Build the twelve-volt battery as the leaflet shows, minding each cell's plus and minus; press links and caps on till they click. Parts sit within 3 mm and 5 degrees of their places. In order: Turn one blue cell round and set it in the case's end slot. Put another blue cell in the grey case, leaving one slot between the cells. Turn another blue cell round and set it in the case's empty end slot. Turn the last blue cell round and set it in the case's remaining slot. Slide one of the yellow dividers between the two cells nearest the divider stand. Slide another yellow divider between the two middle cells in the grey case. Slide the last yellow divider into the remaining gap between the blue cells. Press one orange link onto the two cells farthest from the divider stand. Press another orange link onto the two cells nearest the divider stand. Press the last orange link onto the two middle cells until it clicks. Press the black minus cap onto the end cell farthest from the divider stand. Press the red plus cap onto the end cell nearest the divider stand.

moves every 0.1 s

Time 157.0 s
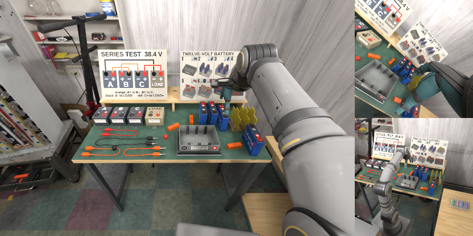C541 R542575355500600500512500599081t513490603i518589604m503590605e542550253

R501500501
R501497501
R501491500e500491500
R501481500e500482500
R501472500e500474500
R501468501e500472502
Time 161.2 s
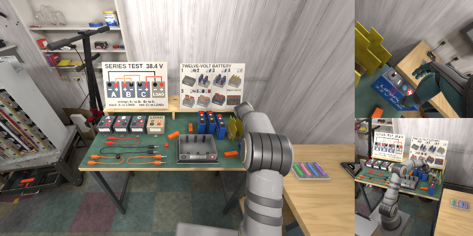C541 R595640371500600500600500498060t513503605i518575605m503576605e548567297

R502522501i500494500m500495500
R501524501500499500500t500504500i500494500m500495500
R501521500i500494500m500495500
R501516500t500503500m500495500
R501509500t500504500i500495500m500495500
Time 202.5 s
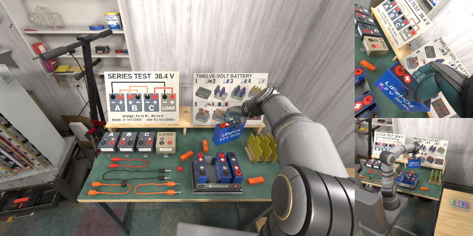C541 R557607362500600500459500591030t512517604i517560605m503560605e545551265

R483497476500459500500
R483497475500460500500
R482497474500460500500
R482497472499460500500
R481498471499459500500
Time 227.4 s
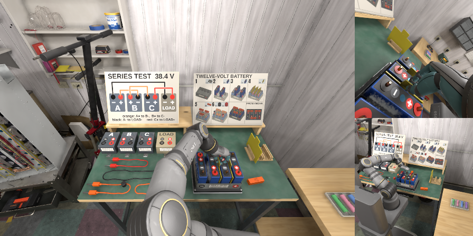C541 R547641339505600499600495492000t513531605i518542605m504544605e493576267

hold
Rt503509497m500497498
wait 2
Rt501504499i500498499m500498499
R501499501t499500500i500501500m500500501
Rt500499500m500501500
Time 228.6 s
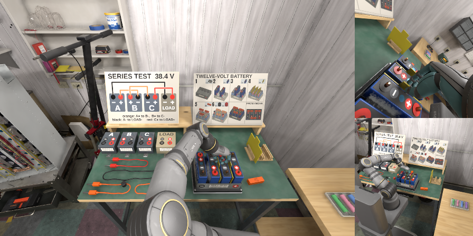C541 R547639339505600500600495492013t513525605i518549607m504550605e493576267

R517475509t500491499
R532477518500499501500t500496500
R546485527500498501500m500503500
R555492531
R558498533500497501500i500500499
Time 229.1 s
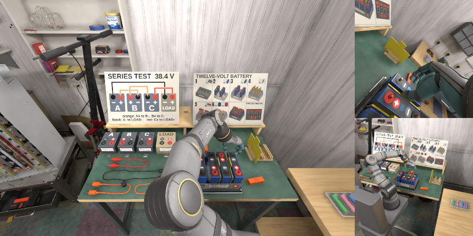C541 R562631348504600499600496493029t513518604i518560606m504560605e499573275

R560500533501497501500
R560500534501497502500
R560500533501497502500
R559500534501497502500
R559501533501497501500
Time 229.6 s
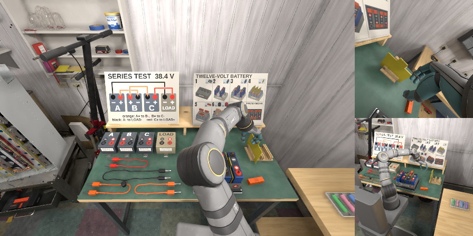C541 R586631361501600499600499498029t513518605i518560605m504560605e514573294

R556501532501497501500
R551503529
R539506522
R526509515
R513508507
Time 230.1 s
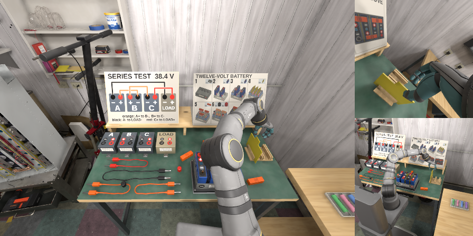C541 R603633371500600500600500500029t513518605i518560605m504560605e529579306

hold
R501502501500499500500
hold
R500500500
hold
R500502499t500505500i500496500m500495500
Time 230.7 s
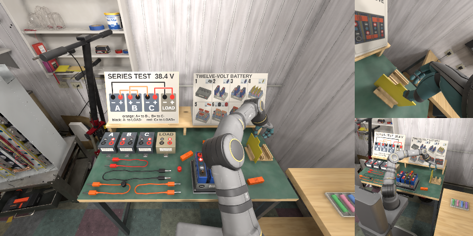C541 R604634372500600500600500500029t513518605i518560605m504560605e530580307

R500508499
R499514499t500505500m500495500
R500518500500500501500t500505500i500496500m500495500
R500517500t500504500i500496500m500495500
R501514500t500504500m500495500
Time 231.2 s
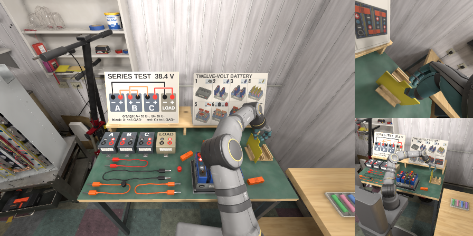C541 R603639371500600500600500500016t513525605i518554605m504552605e530581307

R501509499t500504500i500496500m500495500
Rt500505500i500496500m500495500
Rt500505500i500496500m500495500
R500500500t500505500i500496500m500495500
Rt500505500i500496500m500495500
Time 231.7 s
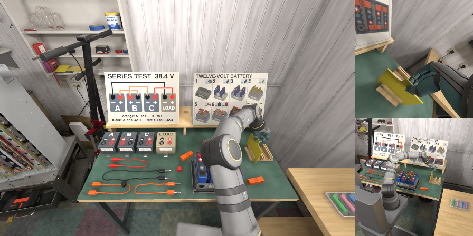C541 R604642371499600500600501500004t513531605i518549605m504545606e529582308

Rt500502500i500496500m500499500
Rt500500499i500496500
Rt500500499i500495500
Rt500505499i499499500m500497499
Rt501510497i499498498m500496498
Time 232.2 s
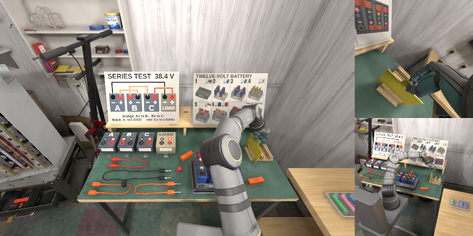C541 R603642371499600500600501500001t513531605i518544606m504545606e529582308

R501499500
R501492500i500497498
R501483500m500496498
R500468500t500507498
R499455499
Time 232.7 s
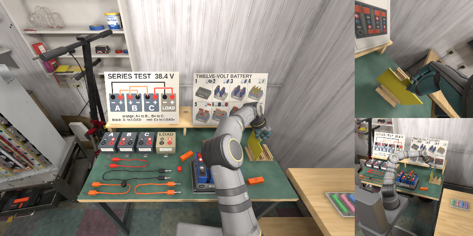C541 R603637371499600500600501500000t513533604i518545605m503545606e530580307

R495444497
R488439494
R476441488e488480480
R465447483
R454458478500500500500
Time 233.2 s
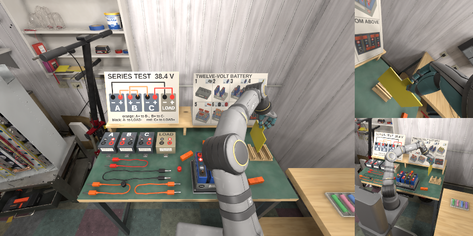C541 R597614368500600500600500501000t513533605i518546605m503544605e527572300

R447469475
R442479472
R440487471
R439493471
R438497471e469495458
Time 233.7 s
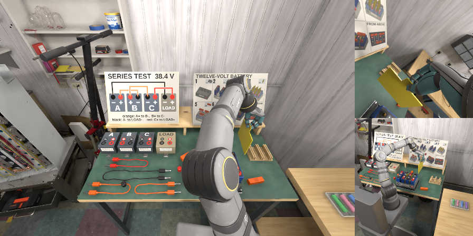C541 R573605357500600501600500501000t513533605i518546605m503544605e515565283

R438499471
R437500470
R437501470
R439503471
R444510474
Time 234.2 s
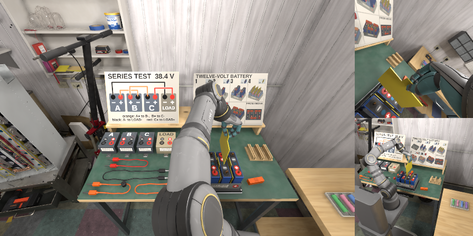C541 R547604345500600501600500501000t513533605i518546605m503544605e503565266

R452518478
R467523484
R481523491
R493516497
hold
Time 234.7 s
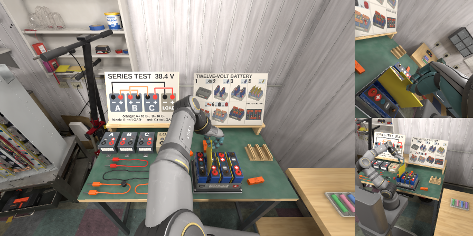C541 R533612339500600500600500501000t513533605i518546605m503544605e498568258

hold
hold
hold
hold
hold
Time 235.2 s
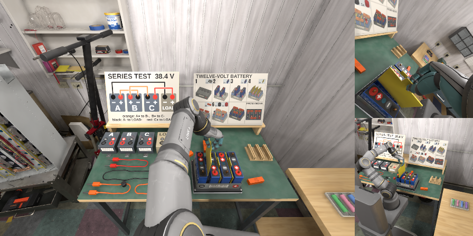C541 R533613339500600500600500500000t513533605i518546605m503544605e498569258

hold
hold
R503500500500498500500
R504500500499496500500
R504501500499494500500
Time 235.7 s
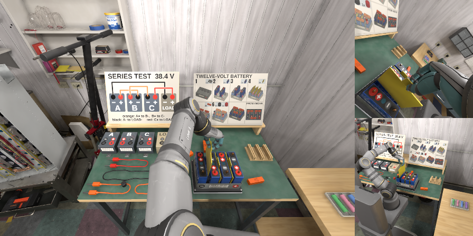C541 R534613339500600500600500502000t513533605i518546605m503544605e498568258

R503502501499493499500
R502507501499494499500
R502512500
R502521500500498500500
R501528500
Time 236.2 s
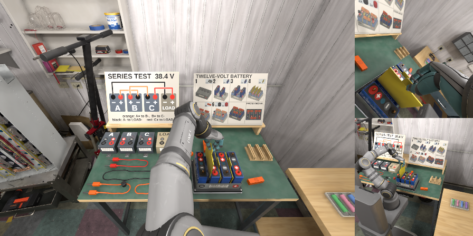C541 R534617339501600499600499509000t513533605i518546605m503544605e498568256

R501531501
R501529501
R502524501
R501519500
R501512500
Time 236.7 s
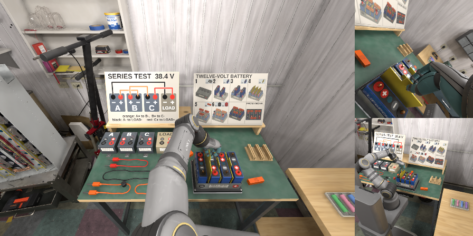C541 R534629339501600499600500510000t513533605i518546605m503544605e496570257

R501505500t499507498m501495498
hold
hold
R501508500
R501516500
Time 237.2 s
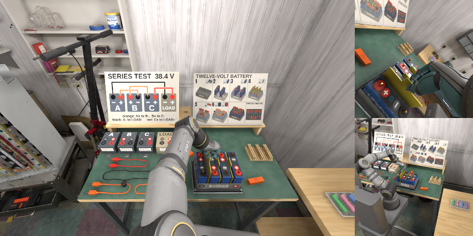C541 R534630339501600499600500510000t513533605i518545605m504544606e495571257

R501525500
R501527501
R501524501
R501519500
R501511500
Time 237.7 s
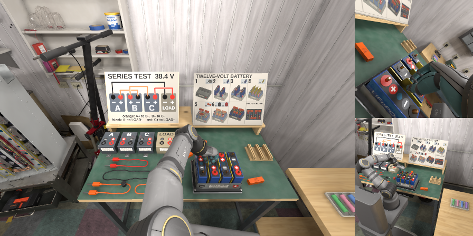C541 R534640339501600499600499510000t513533605i518545605m504544606e493573259

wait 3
Rt500505498i500497499m500497498
R501499500t500502500i500499500m500499500
Rt500499500i500501500m500501500
Rt500499500i500501500m500501500
R501496501t500498500i500502500m500502500
R501491501t500497500i500503500m500503500
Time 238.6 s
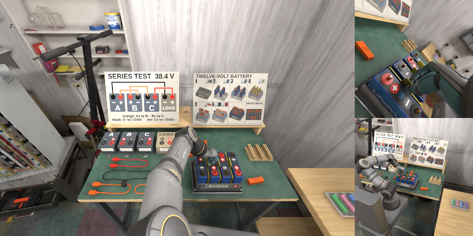C541 R534641339501600499600500510002t513531605i518547605m504545606e493574260

R501481501t500494500i500506500m500507500
R501472500t500492499i500509500m500510499
R501469500500500501500i500506500
R501472500
R502482500t500498500
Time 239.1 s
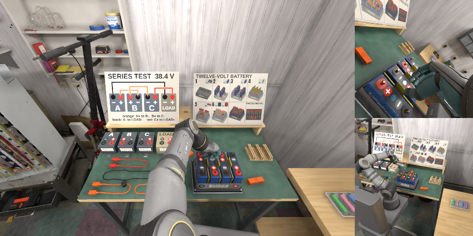C541 R534631339500600499600500510019t513523604i518555605m504556605e495571258

R501491500
R501497500
hold
hold
hold
B500503500
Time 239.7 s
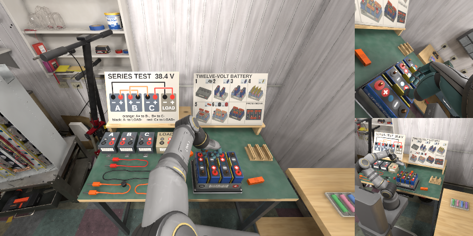C541 R534629339500600499600500510021t513522604i518555605m504556605e496570257

B498512500
B497526500
B495540500
B494551500
B492560500
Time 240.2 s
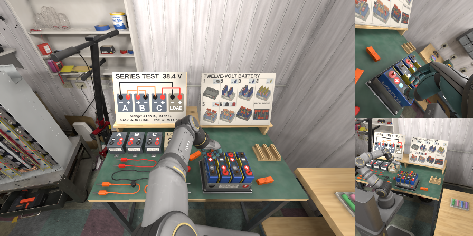C541 R534629339500600499600500510021t513523604i518555605m504556605e495570257

B492565500
B491567500
B492565500
B492560500
B494552500
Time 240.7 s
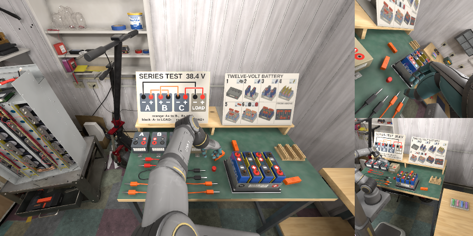C541 R534629339500600499600500510021t513523604i518555605m504556605e496570257

B495541500
B497528500
B498514500
hold
hold
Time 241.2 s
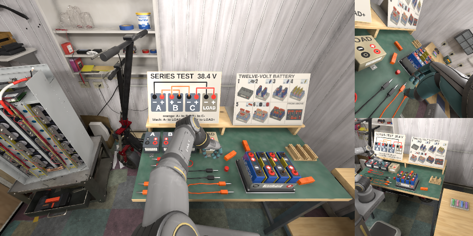C541 R535629339500600499600500510021t513523604i518555605m504556605e497570257

hold
hold
R500500501
hold
hold
R509499506500498500500t500496500i500505500m500504500
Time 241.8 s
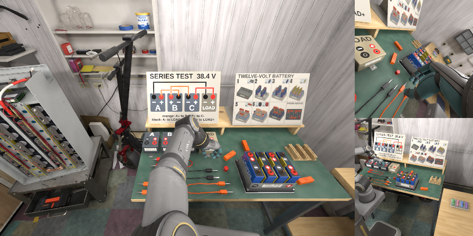C541 R534629339500600499600500510021t513523604i518555605m504556605e496570257

R519499513500496500500t500490500i500511500m500510500
R534499524500492500500t500485500i500516500m500515500
R546500533500489500500t500482500i500518500m500518500
R554500539501484500500t500481500i500518500m500518500
R559502542501481500500t500481499i500518499m500519500
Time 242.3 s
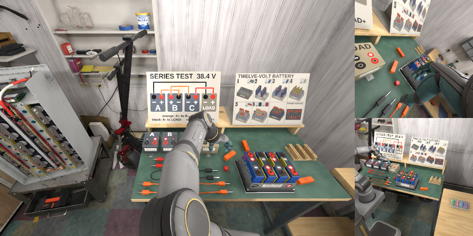C541 R547629348500600499598500521059t513504605i518576605m504576605e501567267

R559509542501479500500t500485498i500513499m500514500
R557520540501479500500
R549535535501480500500
R540548528501482500500
R528557520501487500500
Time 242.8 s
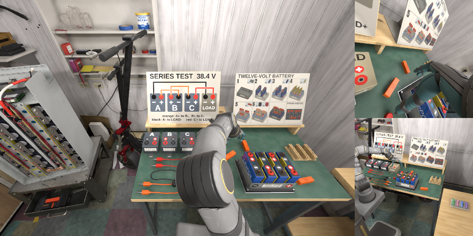C541 R568639364500600499588501548081t513489603i518589604m503589605e514565283

R518560513501492500500
R509551507
R504539502501498500500
R502522500
hold
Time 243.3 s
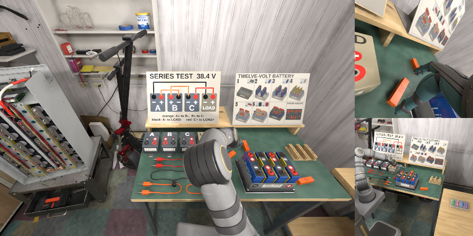C541 R573658367500600500584500554081t513489603i518589604m503589605e517571293

R501503500
hold
hold
hold
hold
hold
R500499500
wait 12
R500501500
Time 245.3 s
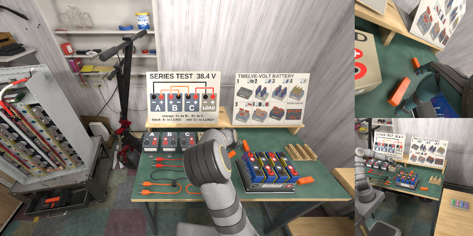C541 R573659367500600500584500555081t513489603i518589604m503589605e517571294

R500507500
R501514501
R501521501500500501500
R501523501
R501521500
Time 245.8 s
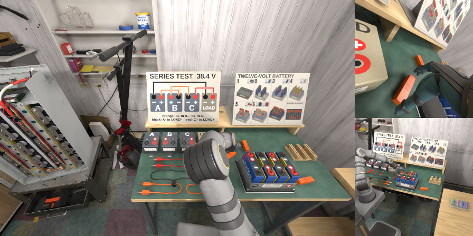C541 R573666367500600500584500555081t513489603i518589604m503589605e517574296

R501517500
hold
R501505500
hold
hold
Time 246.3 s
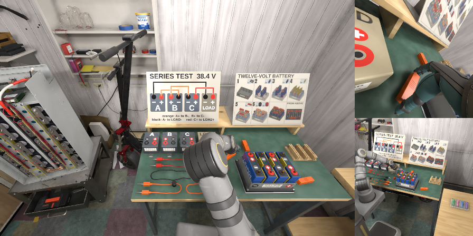C541 R573669367499600500584500555081t513489603i518589604m503589605e517576298

hold
Rt500506502i500498501m500498500
R500499500t500513502i499493501m500493500
Rt500516501i500488501m500488500
Ri500488500m500488500
Rt500499500i500499500m500497500
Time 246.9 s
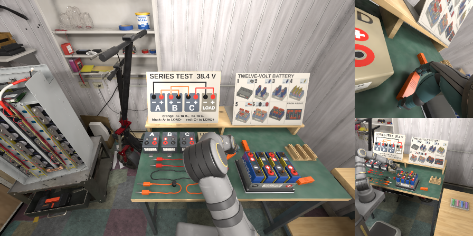C541 R573669367499600500584500555070t513499604i518581605m504581605e517576298

Rt500509501i499497501
Rt500517501i499491502m500497500
Rt501523501i499487502m500495500
hold
R501494500t501522500i500484501m500491500
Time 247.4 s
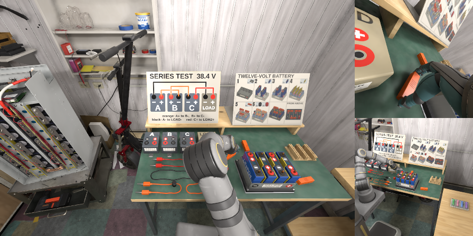C541 R573669367499600500584500555069t513501605i517582606m503582605e517576298

R501486499
R501473499500501500500
R501462498500503500500m500492500
R503450498500508500500
R506442496500514500500
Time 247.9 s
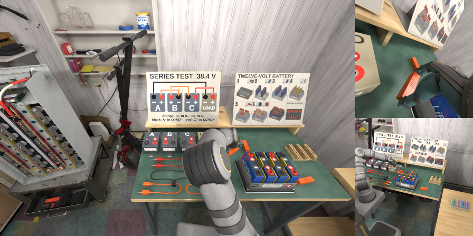C541 R573655367499600500586500550069t513500605i518581605m503582605e516571293

R511439493500521500500
R515440488500525500500
R524449480499527500500
R534462473499527500500
R540478468499525500500
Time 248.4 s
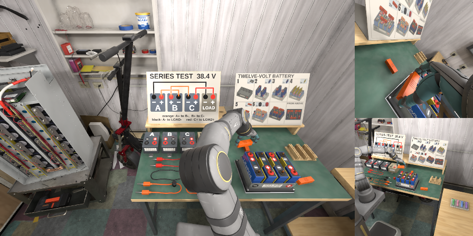C541 R582634359499600500599501517069t513500605i518581605m503582605e515568289

R542491467500521500500
R533501473500515500500
R524507481
R513508490499504500500
hold
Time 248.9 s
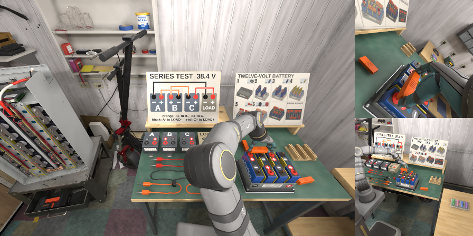C541 R593635350499600500600501500069t513500605i518581605m503582605e517568290

hold
R500500500500500499500
hold
hold
hold
R500503501
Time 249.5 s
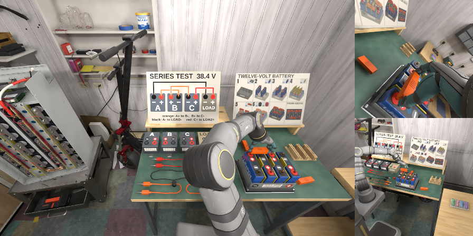C541 R593635350500600500600500499069t513500605i518581605m503582605e517569291

R500505501
R500508501
R500508500
R500508500
R500508500
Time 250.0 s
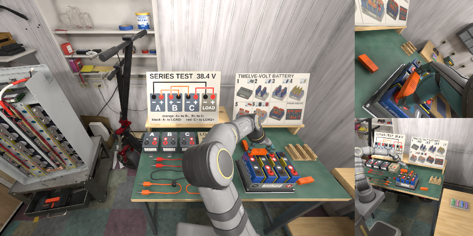C541 R593638350500600500600500499069t513500605i518581605m503582605e516570292

hold
hold
hold
hold
hold
Rt500511500i500493501m500496500
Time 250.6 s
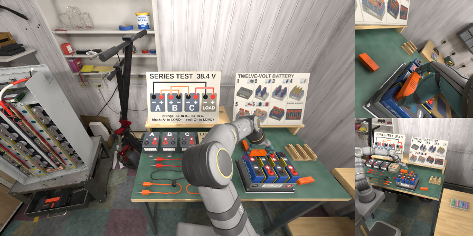C541 R593639350500600500600500499069t513500605i518581605m503582605e516570292

R501499500t499500500i500499500m500499500
Rt500499500i500501500m500501500
Rt500499500i500502500m500502500
R501497500t500499500i500502500m500503500
R501495500t500498500i500502500m500503500
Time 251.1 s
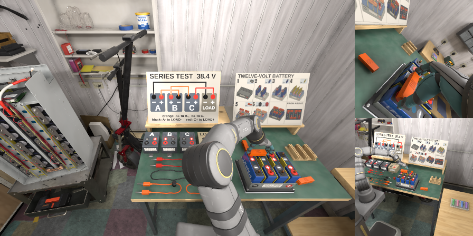C541 R593639350500600500600500499075t513497604i518584605m503584605e516570292

R501490500t500493499i500505499m500505500
R501487500
R502485500m500503500
R502485500
hold
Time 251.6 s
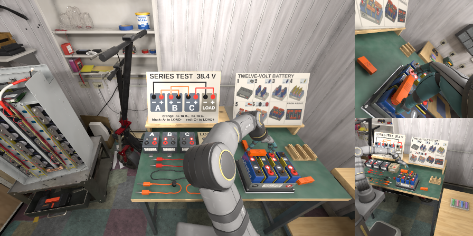C541 R593633350500600500600500499081t512490604i518588604m503589605e517568290

R501495500
hold
R501499500
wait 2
R501500500500489501500t500509501i500491501m500495500
R501500500500478501500t500514501i500485501m500489500
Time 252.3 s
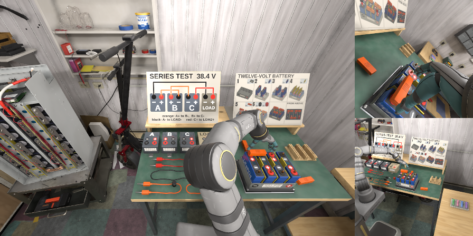C541 R593633350500600500600500501081t513492604i518587605m503588605e517568289

R501500500500465500500t500514501i500486501m500488500
R500500500500457500500t500511500i500488500m500488500
R500500500500451500500t500510500i500488500m500488500
R500501500500449501500t500512500i500489500m500488500
R501501500501450500500t500511500i500495500m500488500
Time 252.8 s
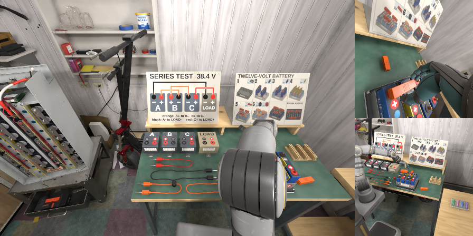C541 R593633350499600499582501558045t513511605i518566606m503569605e532555275

R501500500501453500500t500503500i500495500m500495500
R501498500501456500500t500503500m500495500
R501497500501457500500m500499500
R501498500501458500500t500500499
R501498501501460500500t500501500m500499500
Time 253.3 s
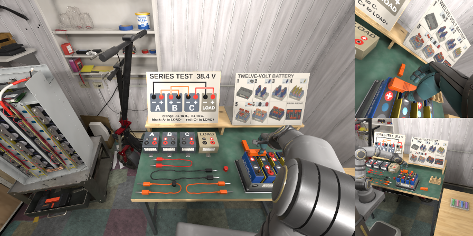C541 R593633350499600499531501595032t513517605i518561606m503562605e546552268

R501500502501466500500t500501500
R500504502501478500500
R500509501m500499500
R500513501
R501514501
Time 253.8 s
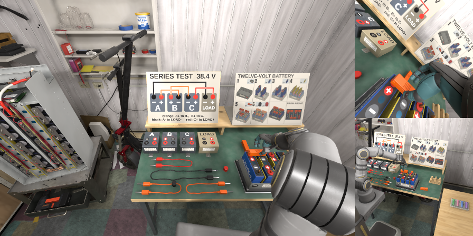C541 R593635350499600500500500600031t513517605i518561606m503561605e549553273

R501514501
R500512501
hold
hold
R501501500
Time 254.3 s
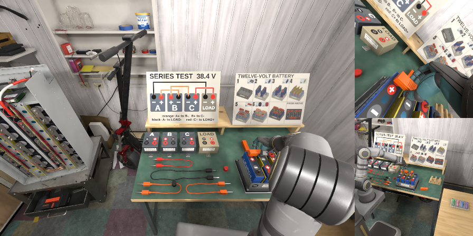C541 R593639351499600500500500600029t513519605i518561606m503561605e549554275

hold
hold
R501500499t500503500i500495500m500496500
R500500498t500509500i500490500m500490500
Rt500502500i500497500m500499500
Rt500509498i500494498m500497499
